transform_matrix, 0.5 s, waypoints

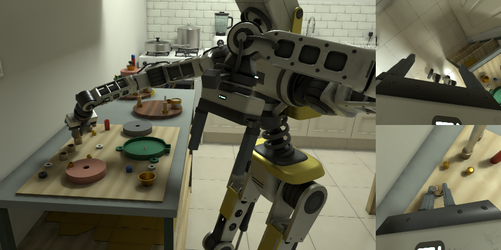R 539 -552 52, 16 -55 -82, -96 -28 0, 20. L 396 281 311, 30 6 -95, 21 -98 0, 110. Base. Camera 676 720 575, -42 -83 -37, -89 45 2
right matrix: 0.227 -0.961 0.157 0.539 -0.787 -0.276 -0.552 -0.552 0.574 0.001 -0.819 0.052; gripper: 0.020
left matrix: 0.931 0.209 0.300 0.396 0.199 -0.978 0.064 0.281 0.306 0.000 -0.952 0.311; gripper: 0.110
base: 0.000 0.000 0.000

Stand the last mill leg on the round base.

right matrix: 0.216 -0.965 0.152 0.526 -0.790 -0.264 -0.554 -0.562 0.574 0.000 -0.819 0.102; gripper: 0.000
